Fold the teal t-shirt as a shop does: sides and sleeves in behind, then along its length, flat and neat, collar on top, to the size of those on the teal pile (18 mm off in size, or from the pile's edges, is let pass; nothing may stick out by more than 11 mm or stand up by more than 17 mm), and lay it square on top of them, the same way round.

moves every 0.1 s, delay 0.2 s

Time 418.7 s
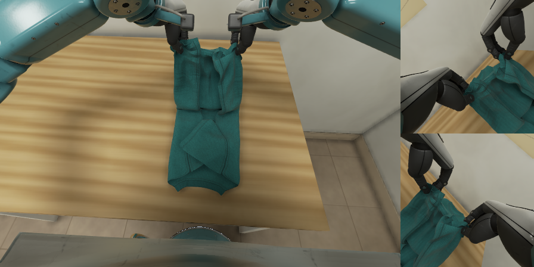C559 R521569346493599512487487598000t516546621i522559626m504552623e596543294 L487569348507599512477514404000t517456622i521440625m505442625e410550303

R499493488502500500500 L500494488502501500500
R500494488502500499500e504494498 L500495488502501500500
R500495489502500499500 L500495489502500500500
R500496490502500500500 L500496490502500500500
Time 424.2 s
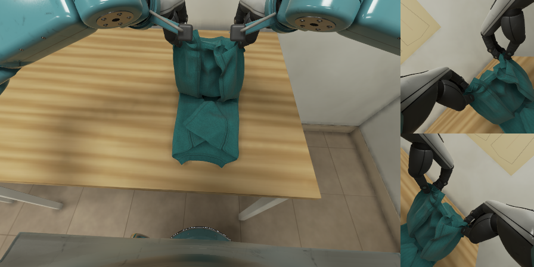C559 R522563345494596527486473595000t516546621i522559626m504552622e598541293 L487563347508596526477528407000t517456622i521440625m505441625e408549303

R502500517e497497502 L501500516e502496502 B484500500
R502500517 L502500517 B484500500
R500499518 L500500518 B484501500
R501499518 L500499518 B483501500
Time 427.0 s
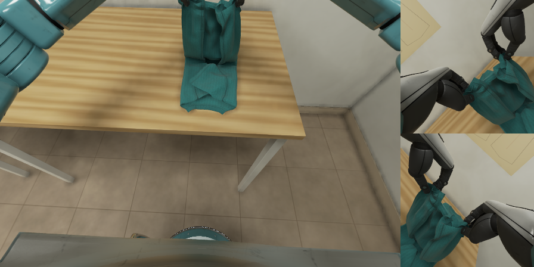C559 R524563389494596527486472595000t516546621i522559626m504552622e581539301 L490563390509596527477528407000t517456622i521440625m505441625e426544309

R501500503 L500500502 B498500500
L500500501 B498500500
hold
hold
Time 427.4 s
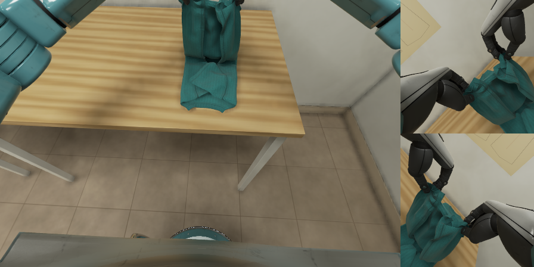C559 R524563390494596527486472595000t516546621i522559626m504552622e580539301 L490563392509596527477528407000t517456622i521440626m505441625e427543309

hold
hold
hold
hold
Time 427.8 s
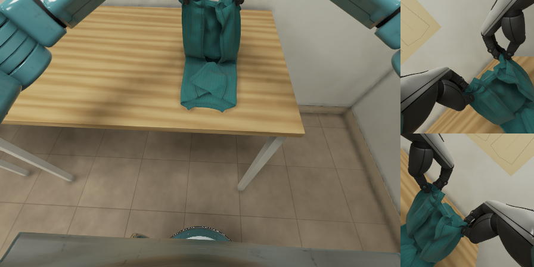C559 R524563390494596527486472595000t516546621i522559626m504552622e580539301 L490563392509596527477528407000t517456622i521440626m505441625e427543309

R500501497 L500501497
R500503494501500500500 L500503494501500500500
R500504492502500500500 L500504492
R500505491 L499505491502500500500
R500506489501500500500 L499505489
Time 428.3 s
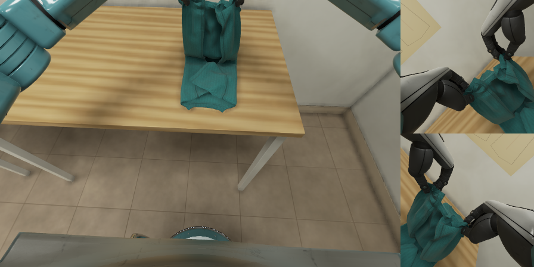C559 R524563389494596528486472595000t516546621i522559626m504552622e581539301 L490563391509596527477529407000t517456622i521440626m505441625e426544309

R500506488502500500500 L500506488502500500500
R500507487502500500500 L500507488502500500500
R500508486502500500500 L500508487502500500500
R499509486502500500500 L499509486502500500500
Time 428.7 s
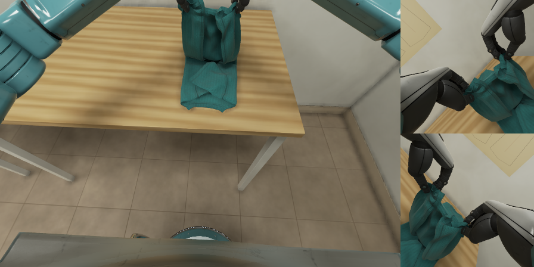C559 R524566385494595531486469594000t516546621i522559626m504552622e585542299 L489566386509595530477531408000t517456622i521440626m505441625e422547308

R500510485503500500500 L499510485502501500500
R500511485503500500500 L500511484503501500500
R500512485503500499500 L500512484503500500500
R499513484503500499500 L499513484503500500500
